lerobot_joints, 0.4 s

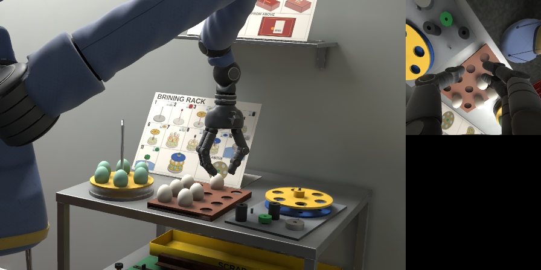R joints 128 21 -128 112 -60 27 11, 694 -85 936, -4 -5 -100, -96 27 3, 36, tips 0 -30 176, 15 29 178, -15 29 178. Torso joints 564. Base. Camera -305 -1405 1358, 56 80 -20, 82 -57 4
{"j1.pos": 128.4, "j2.pos": 21.0, "j3.pos": -127.7, "j4.pos": 111.9, "j5.pos": -59.9, "j6.pos": 27.0, "j7.pos": 10.7, "grip.pos": 23, "thumb_x.pos": 0.0, "thumb_y.pos": -29.5, "thumb_z.pos": 176.2, "index_x.pos": 15.2, "index_y.pos": 28.7, "index_z.pos": 178.2, "middle_x.pos": -15.2, "middle_y.pos": 28.6, "middle_z.pos": 178.4, "t1.pos": 563.8, "forward.pos": 0.0, "left.pos": 0.0, "turn_left.pos": 0.0}

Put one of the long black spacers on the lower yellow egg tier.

{"j1.pos": 126.5, "j2.pos": 31.2, "j3.pos": -128.9, "j4.pos": 114.9, "j5.pos": -61.1, "j6.pos": 20.2, "j7.pos": -5.6, "grip.pos": 24, "thumb_x.pos": 0.0, "thumb_y.pos": -29.7, "thumb_z.pos": 176.3, "index_x.pos": 15.2, "index_y.pos": 28.3, "index_z.pos": 178.6, "middle_x.pos": -15.2, "middle_y.pos": 28.7, "middle_z.pos": 178.7, "t1.pos": 564.8, "forward.pos": 0.0, "left.pos": -0.1, "turn_left.pos": 0.0}
